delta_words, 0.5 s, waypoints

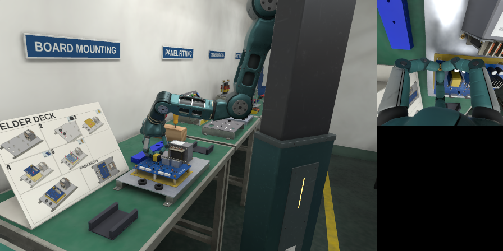R -123 411 977, 0 100 0, 65 0 -76, 6, tips 0 -11 136, 10 6 136, -10 6 136. Base. Camera 1270, 2 27 96, 100 -6 0

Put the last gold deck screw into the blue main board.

R down 4 tipaway 0 close 3t500501500i499499500m501499500
